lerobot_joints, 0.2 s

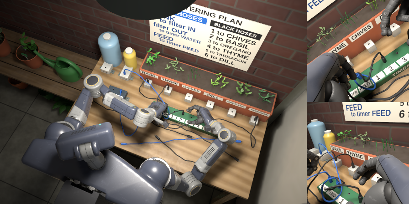R joints 61 37 -33 90 87 -95 -8, 466 -250 1018, -11 73 -68, 92 33 20, 41, tips 15 20 125, 24 77 126, 6 74 125, -10 41 66, -21 39 60. L joints -1 84 -84 102 45 -93 96, 415 -118 1014, 3 -14 -99, -99 9 -4, 22, tips 16 -20 107, 17 -71 108, 6 -44 74, -10 -40 66, -21 -39 59. Torso joints 588. Base. Camera -105 -300 2372, 39 17 -91, 37 -93 -2
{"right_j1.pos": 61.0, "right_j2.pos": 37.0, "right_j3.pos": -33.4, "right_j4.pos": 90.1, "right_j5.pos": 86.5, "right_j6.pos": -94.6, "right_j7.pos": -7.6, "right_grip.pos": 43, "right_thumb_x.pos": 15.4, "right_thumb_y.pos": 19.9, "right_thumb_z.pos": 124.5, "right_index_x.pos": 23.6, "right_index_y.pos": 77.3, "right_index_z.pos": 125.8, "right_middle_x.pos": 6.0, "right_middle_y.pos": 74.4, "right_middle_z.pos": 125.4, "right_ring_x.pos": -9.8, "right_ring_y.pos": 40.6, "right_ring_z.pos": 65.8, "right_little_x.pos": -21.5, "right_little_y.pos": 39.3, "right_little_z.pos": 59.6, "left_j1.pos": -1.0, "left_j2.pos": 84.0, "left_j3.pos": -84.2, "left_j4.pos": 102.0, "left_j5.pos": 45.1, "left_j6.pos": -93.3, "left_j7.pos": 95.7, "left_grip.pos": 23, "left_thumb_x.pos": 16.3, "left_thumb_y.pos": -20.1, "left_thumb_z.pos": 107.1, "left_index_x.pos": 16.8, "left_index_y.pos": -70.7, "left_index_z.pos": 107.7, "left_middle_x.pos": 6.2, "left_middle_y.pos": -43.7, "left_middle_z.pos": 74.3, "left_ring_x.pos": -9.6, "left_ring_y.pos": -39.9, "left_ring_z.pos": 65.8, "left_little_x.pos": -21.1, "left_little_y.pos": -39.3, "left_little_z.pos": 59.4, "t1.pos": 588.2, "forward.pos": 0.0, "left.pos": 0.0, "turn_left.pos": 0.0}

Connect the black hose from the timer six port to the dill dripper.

{"right_j1.pos": 62.1, "right_j2.pos": 37.3, "right_j3.pos": -33.6, "right_j4.pos": 90.3, "right_j5.pos": 89.1, "right_j6.pos": -99.3, "right_j7.pos": -3.7, "right_grip.pos": 34, "right_thumb_x.pos": 15.4, "right_thumb_y.pos": 21.9, "right_thumb_z.pos": 124.5, "right_index_x.pos": 23.6, "right_index_y.pos": 71.3, "right_index_z.pos": 125.8, "right_middle_x.pos": 6.0, "right_middle_y.pos": 69.4, "right_middle_z.pos": 125.4, "right_ring_x.pos": -9.9, "right_ring_y.pos": 40.8, "right_ring_z.pos": 65.8, "right_little_x.pos": -21.4, "right_little_y.pos": 39.3, "right_little_z.pos": 59.6, "left_j1.pos": -1.0, "left_j2.pos": 83.8, "left_j3.pos": -87.2, "left_j4.pos": 105.8, "left_j5.pos": 46.0, "left_j6.pos": -92.4, "left_j7.pos": 92.3, "left_grip.pos": 13, "left_thumb_x.pos": 17.3, "left_thumb_y.pos": -29.1, "left_thumb_z.pos": 106.1, "left_index_x.pos": 17.8, "left_index_y.pos": -65.7, "left_index_z.pos": 107.7, "left_middle_x.pos": 6.6, "left_middle_y.pos": -43.4, "left_middle_z.pos": 74.4, "left_ring_x.pos": -9.7, "left_ring_y.pos": -39.7, "left_ring_z.pos": 65.8, "left_little_x.pos": -21.8, "left_little_y.pos": -40.1, "left_little_z.pos": 58.7, "t1.pos": 586.1, "forward.pos": 0.0, "left.pos": 0.1, "turn_left.pos": 0.0}
